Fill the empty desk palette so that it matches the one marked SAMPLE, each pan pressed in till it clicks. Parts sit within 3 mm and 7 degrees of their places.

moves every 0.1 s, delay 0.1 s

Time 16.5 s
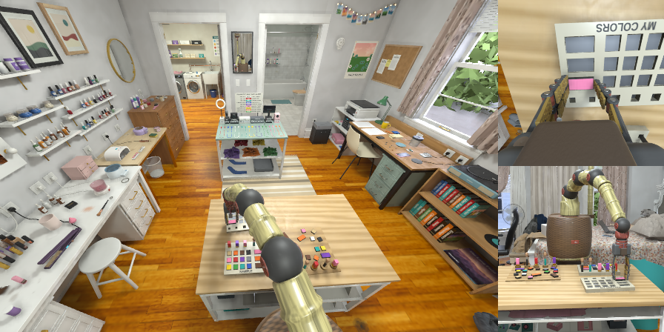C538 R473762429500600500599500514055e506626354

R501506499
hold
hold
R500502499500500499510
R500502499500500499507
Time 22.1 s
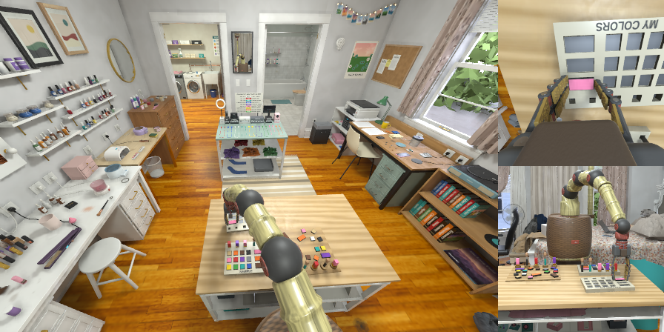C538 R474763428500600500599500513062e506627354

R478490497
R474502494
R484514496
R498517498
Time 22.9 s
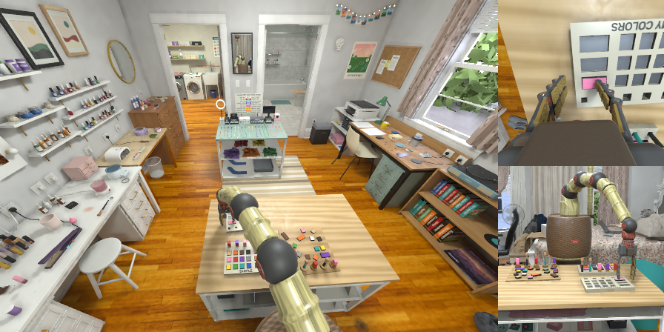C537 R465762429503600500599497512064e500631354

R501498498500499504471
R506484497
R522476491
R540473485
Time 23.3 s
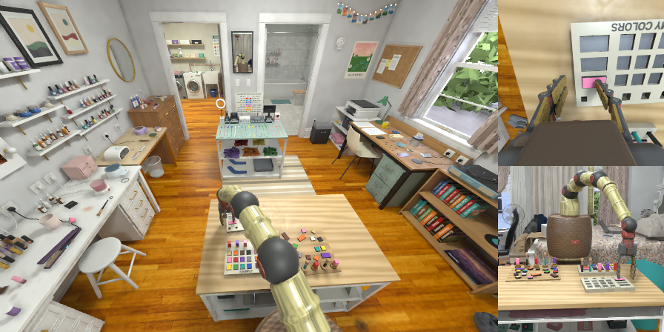C538 R468760426502600500599498513062e502627351

R552481479
R554491479499501501500
R552498481
R550500482
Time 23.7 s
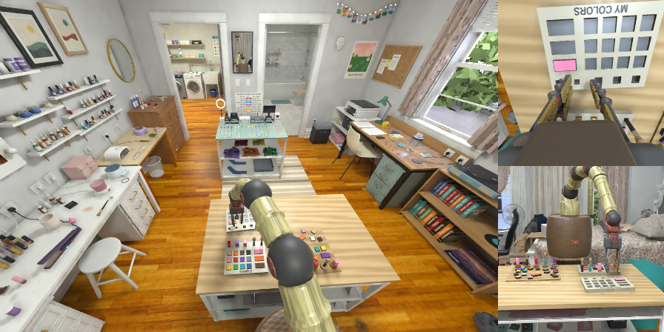C538 R484754421500600501599500513039e512611350

R551499482
R552498481
R553497480
R552498480500501499500
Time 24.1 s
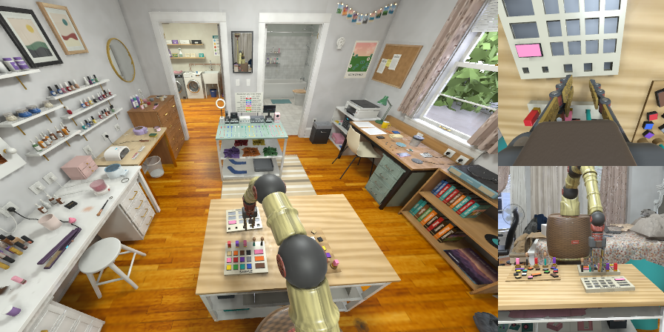C538 R507754412499600500599501512035e523603349

R552498481
R552499481
R552498481
R551499480
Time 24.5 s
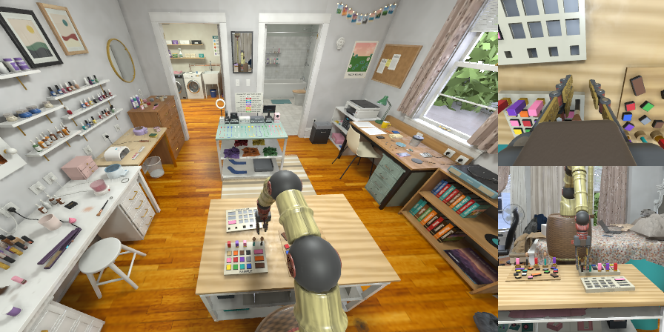C538 R526754406500600501599500512035e535598348

R551498480
R551498480499501500500
R549498477
R546499472
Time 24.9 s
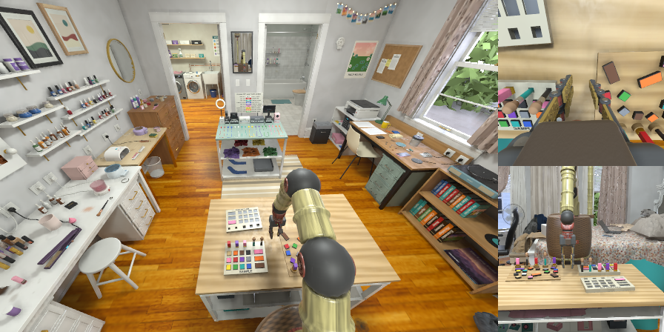C538 R549754397499600500599501511035e547594346

R539499464
R531499459
R521500458500501499500
R513502462
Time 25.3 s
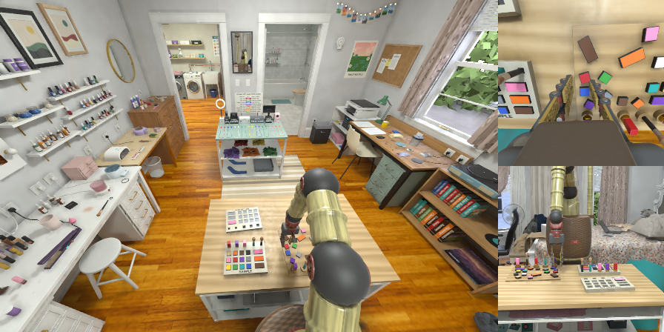C538 R563755385499600500599501511035e558591341

R506504476
R501506490
hold
R499501499
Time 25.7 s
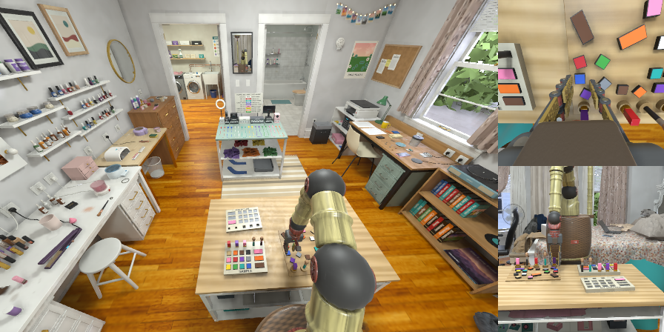C538 R566757376500600500600500510035e561590340

hold
hold
hold
hold
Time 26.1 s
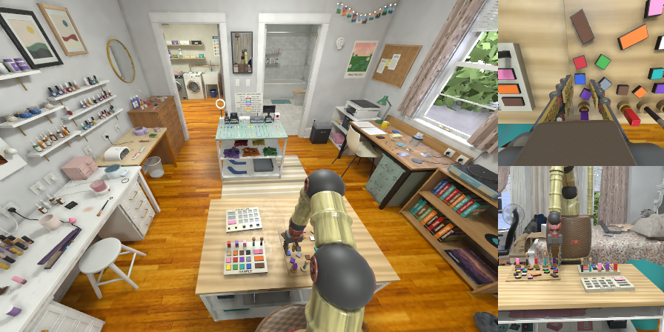C538 R566757375500600500600500510035e561590339

R499499499
R498499499
hold
hold
hold
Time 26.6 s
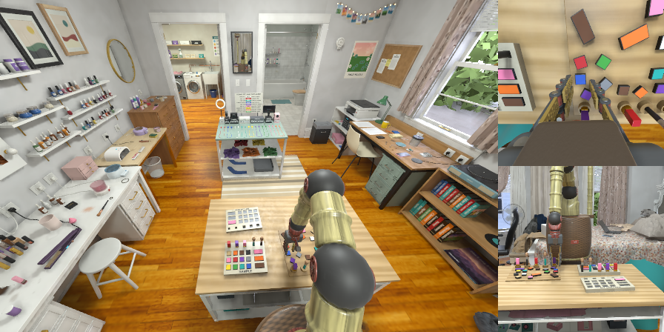C538 R566757375500600500600500510035e561590339

R498507499
R497516498
R498519498
R499514499
R500507499
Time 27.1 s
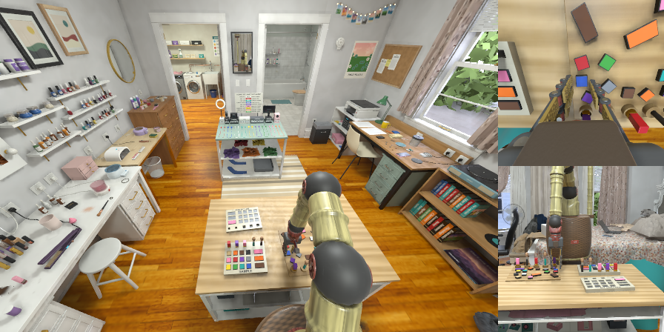C538 R565763375500600499600500510035e561595342

hold
hold
hold
R499498500500500500483
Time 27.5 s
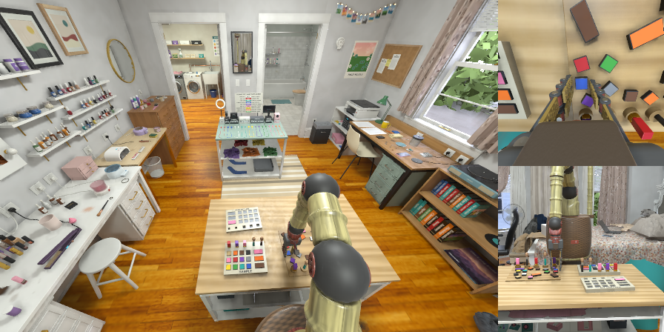C538 R566765375500600500600500510035e561597343

hold
hold
hold
hold
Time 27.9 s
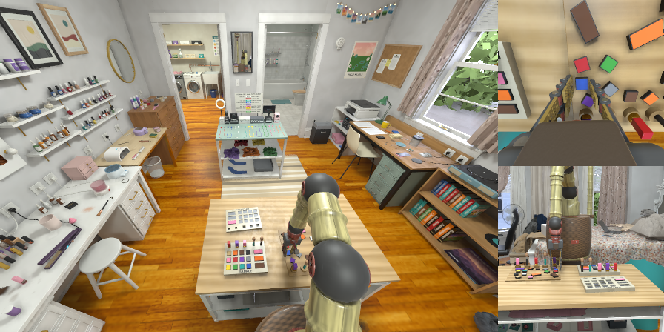C538 R565765375500600499600500510033e561597343

hold
hold
hold
R499497499
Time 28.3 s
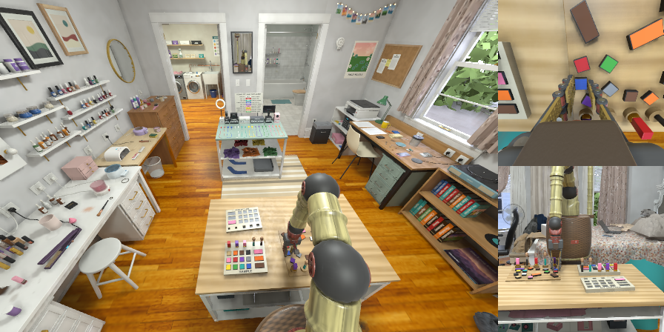C538 R565765375500600500600500510027e561597343

R499488499
R496479502
R485477514
R472482525
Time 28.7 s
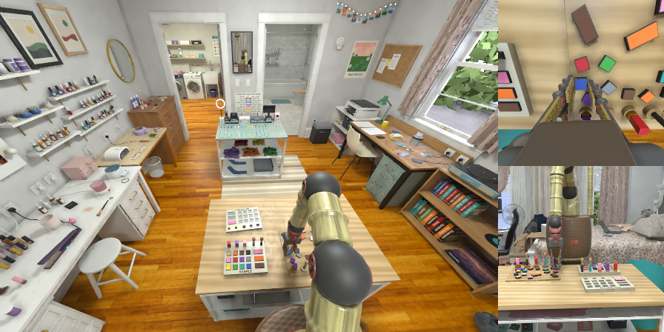C538 R565761375500600500600500510027e560593341

R463490534
R459496537500499500500
R459498538
R460498537
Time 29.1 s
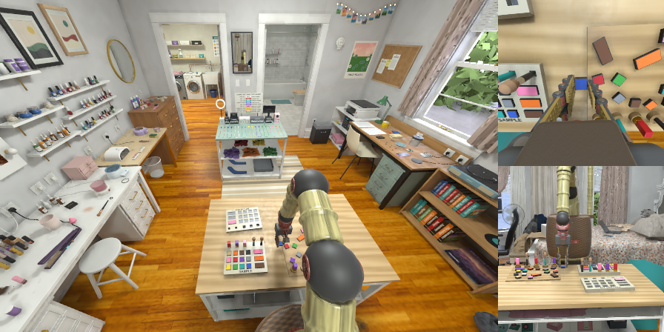C538 R552757388501600499599500510027e550593344

R460498537
R460498537
R460498538
R460498538501499500500
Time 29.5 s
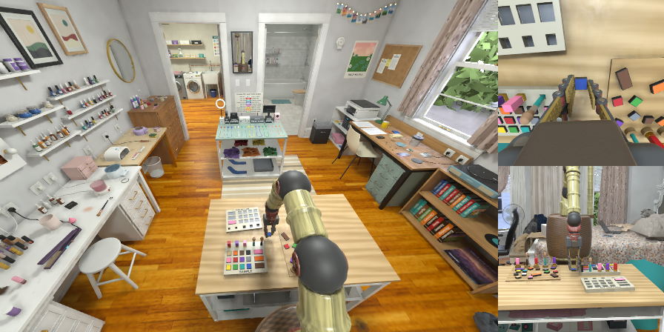C538 R535757403501600499599500511027e540599348

R460498538
R460499537
R460499537
R460499537
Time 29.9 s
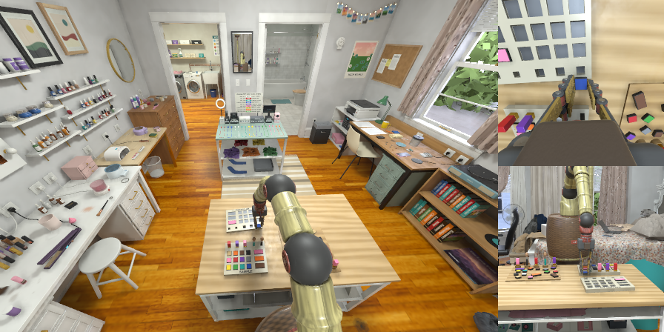C538 R519756419501600499599499511027e531607352

R460498538
R461498538501499501500
R461499538
R462500537
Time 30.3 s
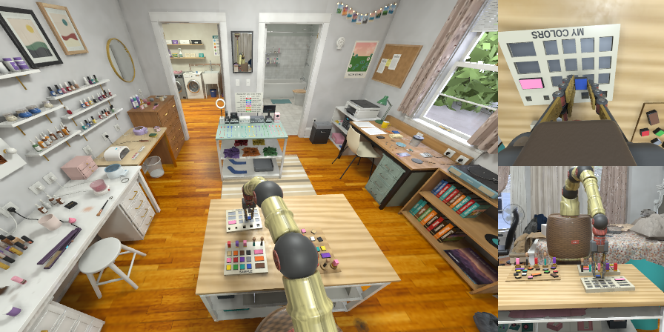C538 R504757432501600499599499511027e522620356

R466502532
R473505526
R484507514
R495507505
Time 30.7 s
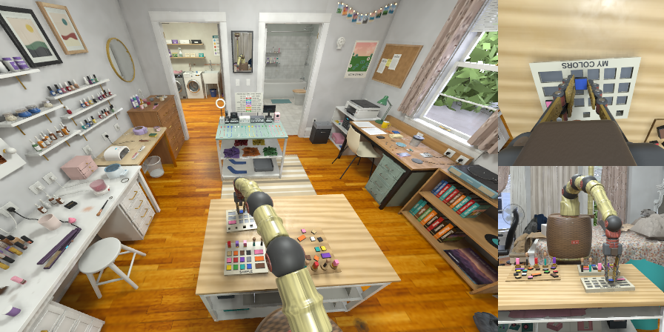C538 R490757447501600499599499512027e516639359

hold
R503499498
hold
hold
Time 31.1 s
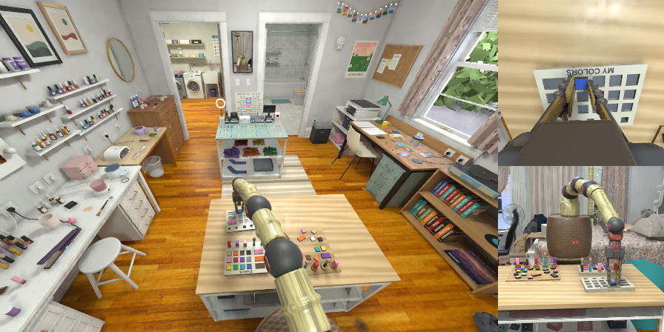C538 R486760450500600500599500512027e515643360

hold
hold
R502497498
R503497497
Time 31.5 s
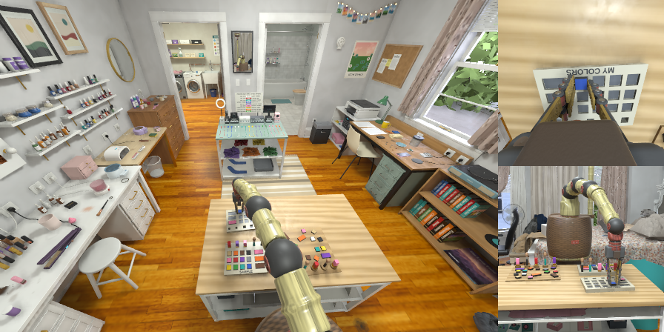C538 R487760450500600500599500512027e515643360

hold
hold
hold
hold
hold
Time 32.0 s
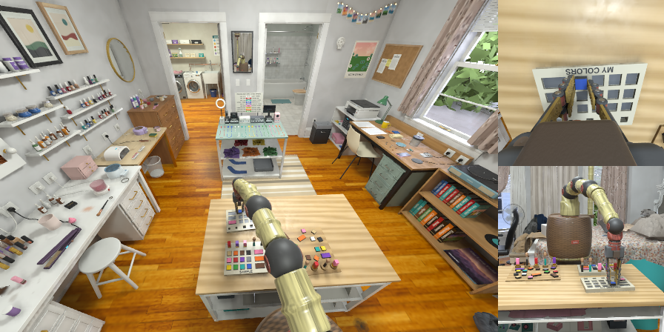C538 R487760449500600500599500512027e515643360

hold
R502499498500499500500
R502501498
R502504498
R502505499
R502505498
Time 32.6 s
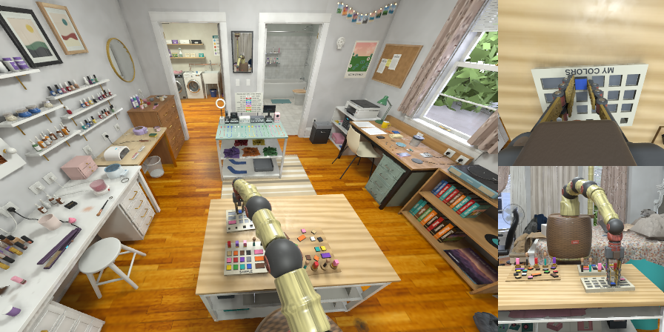C538 R487761450500600499599500513027e515644360

R502506498501500500500
hold
hold
hold
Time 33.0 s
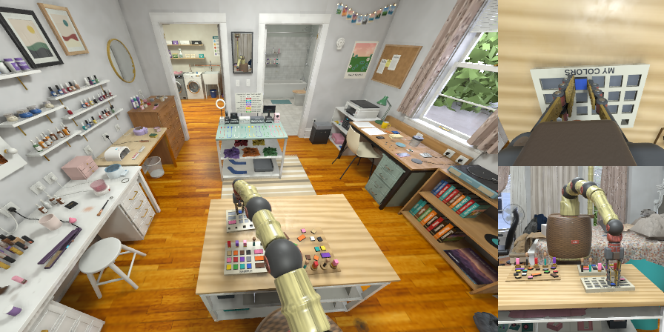C538 R487763450500600500599500513027e515646361

hold
R501502499500500500510
R501502499500500500507
hold
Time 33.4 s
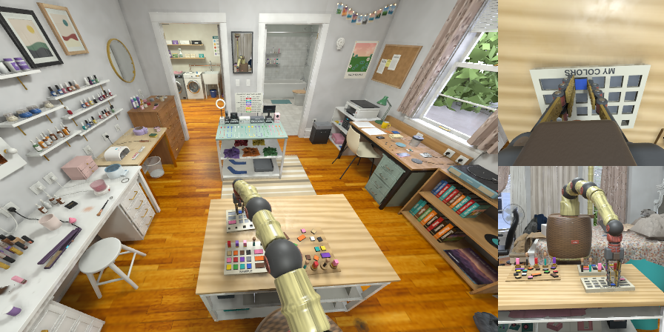C538 R487763450500600500599500514027e515646361

hold
hold
hold
R502498498
